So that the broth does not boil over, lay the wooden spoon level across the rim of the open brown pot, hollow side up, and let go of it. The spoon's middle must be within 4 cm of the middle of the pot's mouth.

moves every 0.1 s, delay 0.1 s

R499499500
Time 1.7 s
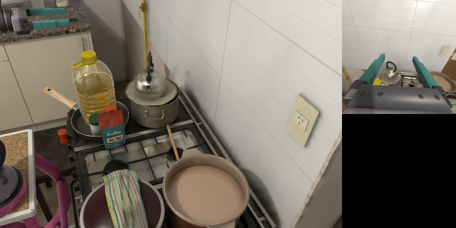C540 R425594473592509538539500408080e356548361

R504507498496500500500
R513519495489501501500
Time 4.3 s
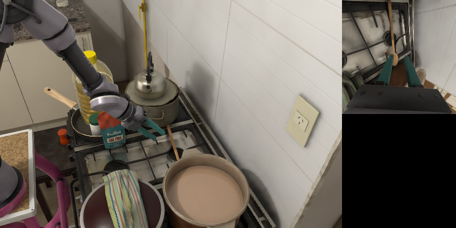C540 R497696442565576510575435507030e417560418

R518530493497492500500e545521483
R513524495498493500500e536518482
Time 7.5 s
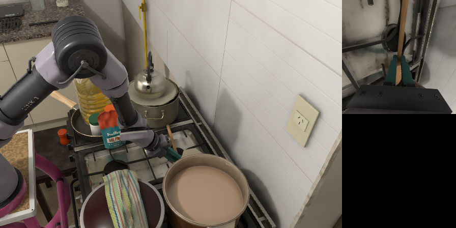C540 R513722442563576513575436515010e450583406

R496481503500509499500
R495480503500513500500
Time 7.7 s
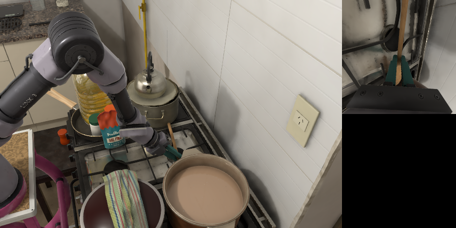C540 R513719443564576510575435511010e447580409

R493481502499515500500
R491481500499515499500
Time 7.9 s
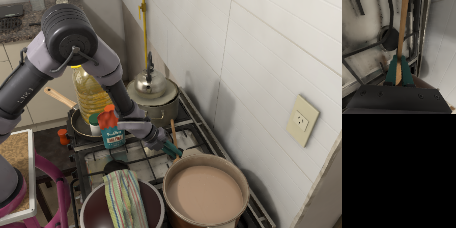C540 R511715443564576503576436503010e442577414

R491481498500513498500
R491480496500511498500
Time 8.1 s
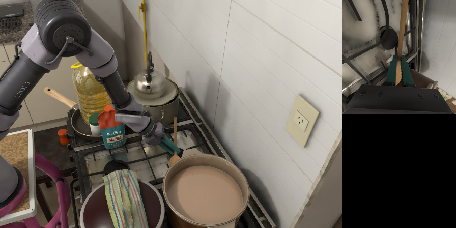C540 R510711443565576497575434496010e438574418

R493485496500507499500
R496491498
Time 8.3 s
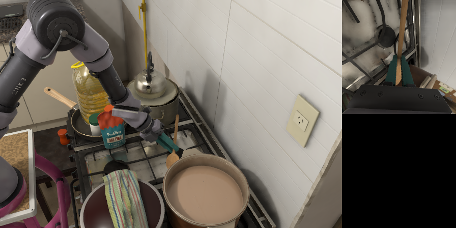C540 R508708442566575493574434491010e435572419

hold
hold
